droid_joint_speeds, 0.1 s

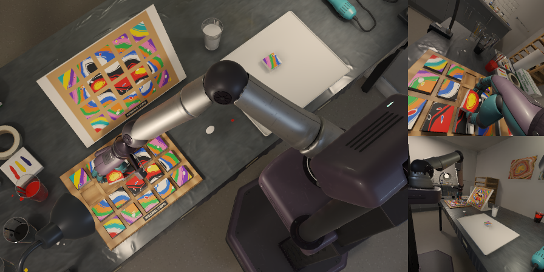R joints -38 61 19 80 28 12 -66, 398 525 67, 0 -1 -100, 13 99 -1, 45, tips 15 17 124, 24 77 125, 6 77 125, -10 43 56, -22 42 51. Torso joints 709. Base. Camera -64 463 1448, 29 -17 -94, -51 -86 0

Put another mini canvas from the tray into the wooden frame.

[-0.03, 0.26, 0.08, -0.43, -0.20, 0.40, -0.25, 0.68, 0.000, 0.000, 0.000, 0.000, 0.000, 0.000, 0.000, 0.000, 0.000, 0.000, 0.000, 0.000, 0.000, 0.000, 0.000, 0.000, 0.000, 0.000, 0.00]
